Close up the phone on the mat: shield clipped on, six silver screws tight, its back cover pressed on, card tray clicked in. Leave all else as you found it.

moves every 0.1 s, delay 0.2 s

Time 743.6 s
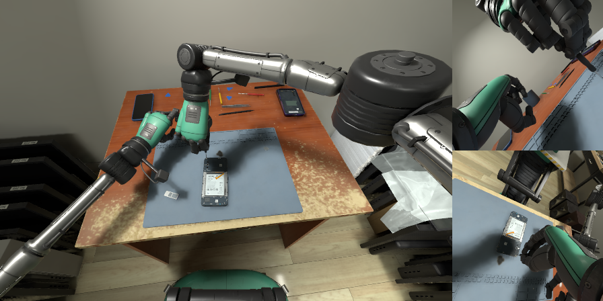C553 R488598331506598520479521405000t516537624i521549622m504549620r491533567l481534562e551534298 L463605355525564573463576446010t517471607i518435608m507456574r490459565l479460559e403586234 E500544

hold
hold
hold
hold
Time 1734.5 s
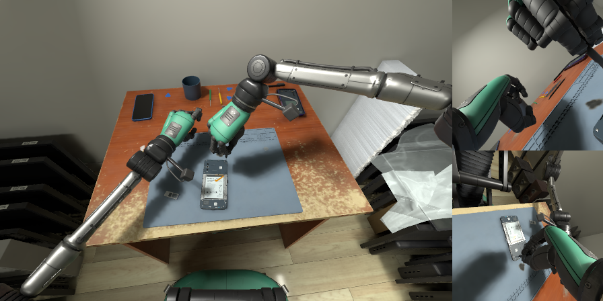C552 R503599326501599511417507445000t513538625i521548622m504554623r491533567l481534562e588534291 L479605356527564572461576448010t517471607i518435608m506457574r490460566l479460560e413592237 E500544

R499500499500518500500
R499500499500518500500
R499500500500518500500e507491497
R498500500500518500500
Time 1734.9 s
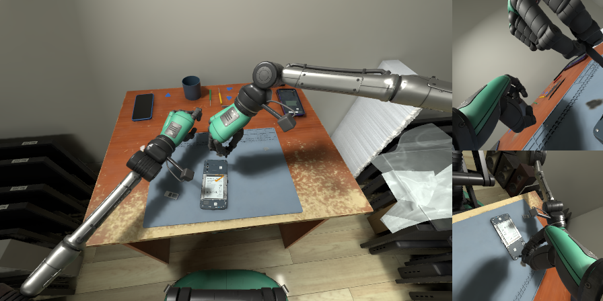C552 R503599326504599511406507468000t513538625i521548622m504554623r491533567l481534562e592532289 L479604356527564572461576448010t517471607i518435608m506457574r490460566l479460560e413592237 E500544

R498500500499518500500
R499501500499517500500
R499501500500515500500
R499500500500512500500
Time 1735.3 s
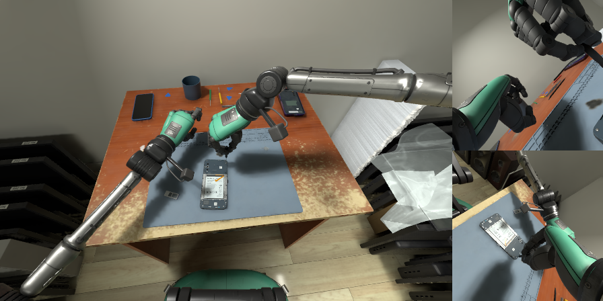C553 R502599326506599509401507492000t513538625i521548622m504554623r491533567l481534562e594529288 L479604356527564572461576448010t517471607i518435608m506457574r490460566l479460560e413592237 E500544

R499500500500507500500
hold
hold
R500500500500504500500
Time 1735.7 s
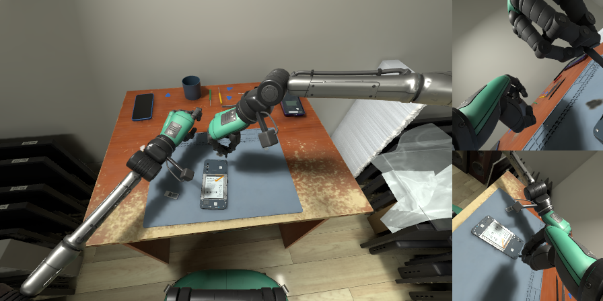C552 R502599326507599508400507503000t513538625i521548622m504554623r491533567l481534562e595527288 L479604356527564572461576448010t517471607i518435608m506457574r490460566l479460560e413592237 E500544

R500500500500509500500
R499500500500513500500e499490500
R499501501500516500500
R499500501500518500500
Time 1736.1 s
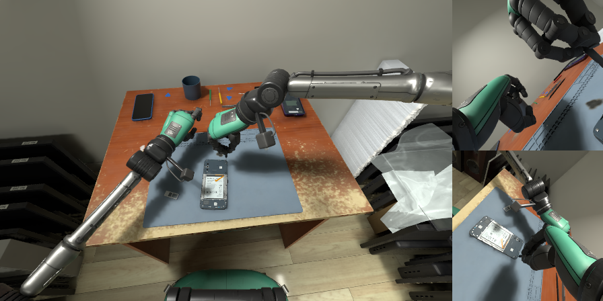C553 R502599326508599507401507514000t513538625i521548622m504554623r491533567l481534562e595526288 L479604356527564572461576448011t517471607i518435608m506457574r490460566l479460560e413592237 E500544

R499501500500518500500
R499500500500518500500
R499500501500518500500
R499500501500519500500
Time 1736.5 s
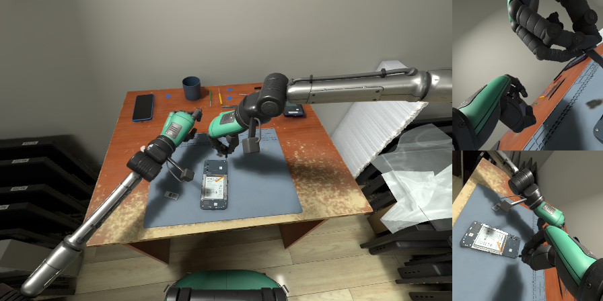C552 R501599326509599505406507535000t513538625i521548622m504554623r491533567l481534562e594523288 L479605357527564572461576448010t517471607i518435608m506457574r490460566l479460560e414592237 E500544

R499500501500519499500
R498501500500518500500e495499503
R498501500500517500500
R499500501499515500500
